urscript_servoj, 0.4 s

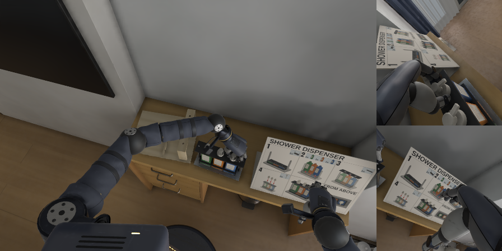R joints 81 92 -86 133 -121 60 -130, 431 -350 1142, 0 0 -100, 100 0 0, 96, tips 15 -12 123, 21 106 124, 4 106 125, -13 107 122, -28 104 102. L joints 64 8 -80 60 94 -57 -53, 553 -78 978, 1 0 -100, 7 100 0, 22, tips 21 -28 124, 22 -65 126, 7 -64 125, -10 -43 56, -22 -42 51. Torso joints 862. Base. Camera 157 -108 1995, 40 24 -89, 42 -90 -6
servoj([1.4131, 1.5973, -1.5080, 2.3229, -2.1153, 1.0410, -2.2644]) # right
rq_move(0) # right
set_thumb([0.015, -0.012, 0.123]) # right
set_index([0.021, 0.106, 0.124]) # right
set_middle([0.004, 0.106, 0.125]) # right
set_ring([-0.013, 0.107, 0.122]) # right
set_little([-0.028, 0.104, 0.102]) # right
servoj([1.1244, 0.1457, -1.4001, 1.0545, 1.6348, -0.9923, -0.9237]) # left
rq_move(197) # left
set_thumb([0.021, -0.028, 0.124]) # left
set_index([0.022, -0.065, 0.126]) # left
set_middle([0.007, -0.064, 0.125]) # left
set_ring([-0.010, -0.043, 0.056]) # left
set_little([-0.022, -0.042, 0.051]) # left
set_torso([0.862])
set_base([0.000, 0.000, 0.0000])

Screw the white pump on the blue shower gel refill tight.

servoj([1.4131, 1.5979, -1.5080, 2.3239, -2.1158, 1.0410, -2.2639]) # right
servoj([1.1355, 0.1499, -1.4266, 1.0571, 1.6581, -0.9767, -0.9247]) # left
rq_move(183) # left
set_thumb([0.021, -0.024, 0.124]) # left
set_index([0.022, -0.069, 0.126]) # left
set_middle([0.007, -0.067, 0.125]) # left
set_little([-0.021, -0.041, 0.052]) # left
set_base([0.000, 0.000, -0.0003])
